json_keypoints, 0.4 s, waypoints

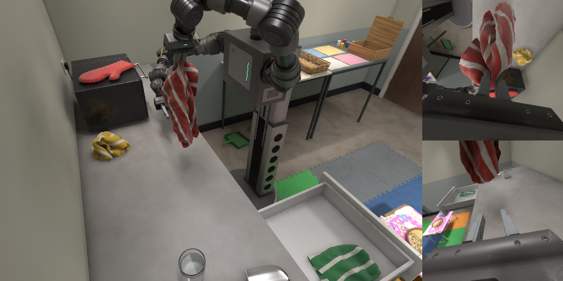R 500 3 1071, -1 96 -28, 100 1 0, 36. L 500 176 1391, 5 -41 -91, 100 2 5, 11. Camera 766 1016 1739, -33 -70 -63, -90 43 0
{"right": {"points": [500.4, -111.8, 1104.1, 471.8, 3.3, 1070.8, 527.7, 3.7, 1070.9]}, "left": {"points": [493.7, 225.8, 1499.9, 515.5, 176.6, 1391.5, 484.0, 175.9, 1390.1]}}

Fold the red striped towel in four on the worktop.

{"right": {"points": [500.4, -107.2, 1097.5, 471.9, 7.9, 1064.1, 527.8, 8.2, 1064.3]}, "left": {"points": [493.6, 227.3, 1516.1, 513.3, 176.1, 1408.4, 485.9, 175.5, 1407.2]}}
